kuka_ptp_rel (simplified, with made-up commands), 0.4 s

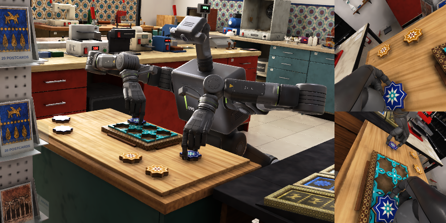R joints 121 39 -83 117 97 -62 14, 462 -20 53, 0 0 -100, 39 92 0, 37, tips 14 11 125, 14 79 125, 6 45 62, -10 43 56, -22 42 51. L joints 147 68 -115 128 71 -80 77, 508 293 31, 0 0 -100, -96 -29 0, 34, tips 15 -14 124, 15 -82 126, 6 -43 74, -10 -40 66, -21 -39 60. Torso joints 89. Base. Camera 1459 1096 489, -69 -67 -26, -71 70 7

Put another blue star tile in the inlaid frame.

R: PTP_REL {A1 0.13, A2 -0.12, A3 0.14, A4 -0.14, A5 0.17, A6 -0.15, A7 0.01}
R: GRIP(43.6)
R: SET_thumb({thumb_x 0.5, thumb_y -4.1, thumb_z 0.0})
R: SET_index({index_x 0.7, index_y 6.3, index_z 0.0})
R: SET_middle({middle_x 0.0, middle_y -0.3, middle_z 5.2})
R: SET_ring({ring_x 0.4, ring_y -0.1, ring_z 3.9})
R: SET_little({little_x -0.4, little_y -1.1, little_z 2.7})
L: PTP_REL {A1 -0.07, A2 -0.01, A3 -0.02, A4 -0.10, A5 -0.06, A6 0.07, A7 -0.06}
L: GRIP(17.3)
L: SET_thumb({thumb_x 0.8, thumb_y -9.8, thumb_z -1.4})
L: SET_index({index_x 0.6, index_y 9.9, index_z -1.5})
L: SET_middle({middle_x 0.0, middle_y 0.2, middle_z -2.2})
L: SET_ring({ring_x 0.0, ring_y -0.5, ring_z -2.7})
L: SET_little({little_x 0.3, little_y 0.0, little_z -2.5})
